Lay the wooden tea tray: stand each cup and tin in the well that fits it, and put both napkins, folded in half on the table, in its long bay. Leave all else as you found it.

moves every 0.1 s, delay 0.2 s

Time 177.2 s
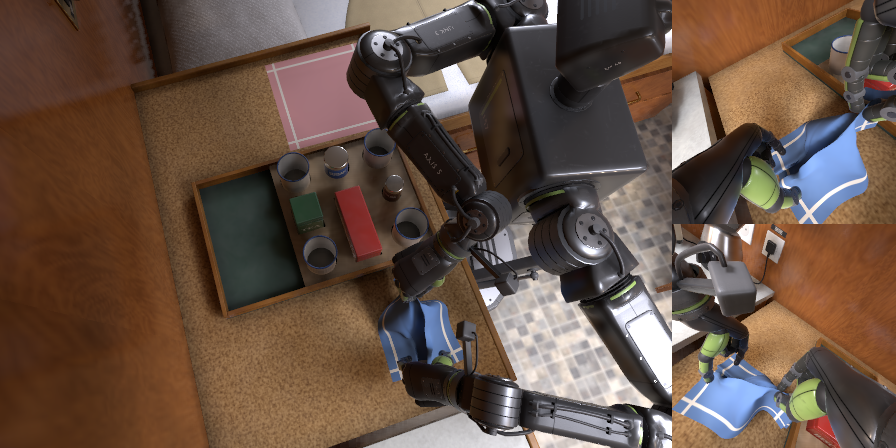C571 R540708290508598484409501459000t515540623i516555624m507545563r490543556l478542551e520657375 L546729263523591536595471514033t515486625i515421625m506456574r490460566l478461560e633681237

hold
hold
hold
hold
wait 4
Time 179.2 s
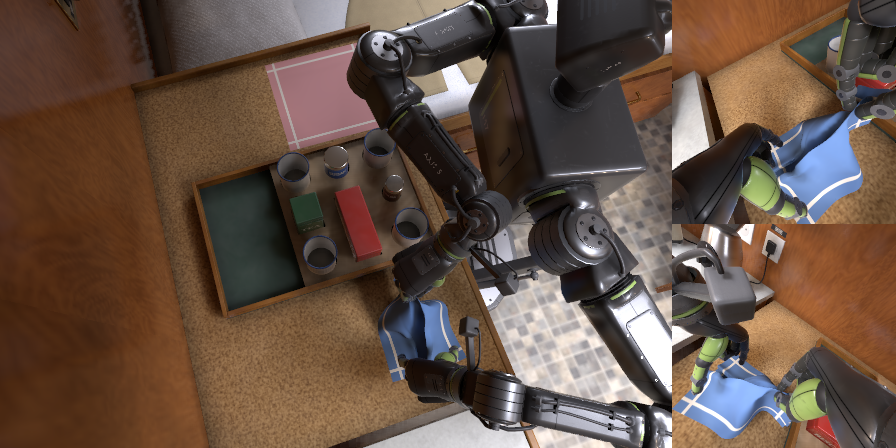C571 R540708290508598484409501459000t515540623i516555624m507545563r490543556l478542551e520657376 L547730265523591536595471514059t515504625i515403626m506456574r490460566l478461560e634682238

L501502505
L501502504
L500502503
L500502502
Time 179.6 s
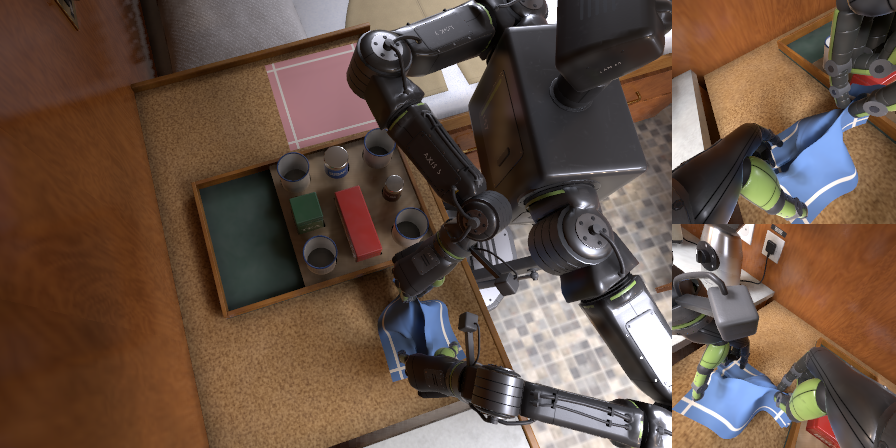C571 R540708290508598484409501459000t515540623i516555624m507545563r490543556l478542551e520657376 L548731267523591536595471514060t515504625i515403626m506456574r490460566l478461560e634682238

L500502501
hold
hold
hold
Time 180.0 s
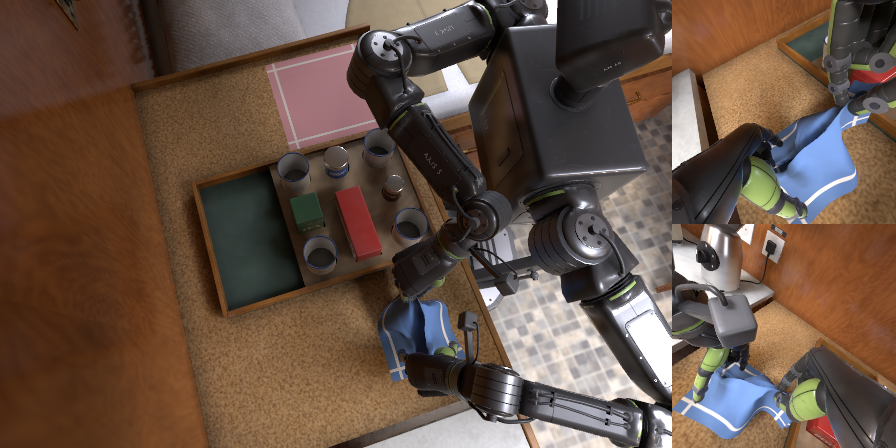C571 R540708290508598484409501459000t515540623i516555624m507545563r490543556l478542551e520657376 L548732267523591536595471514060t515504625i515403626m506456574r490460566l478461560e634682238

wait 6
L500503501
L500508501
L500509500
L500507500
L500504501
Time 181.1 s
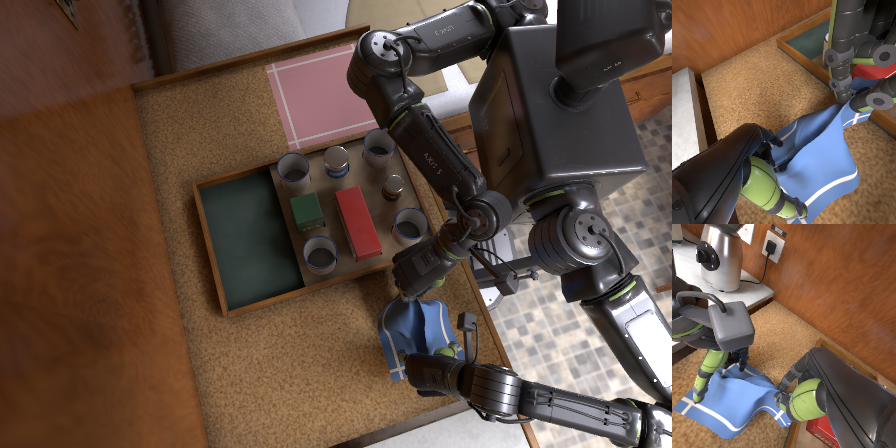C571 R540708290508598484409501459000t515540623i516555624m507545563r490543556l478542551e520657376 L548735267523591536595471514060t515504625i515403626m506456574r490460566l478461560e634681238

hold
hold
L500500501
hold
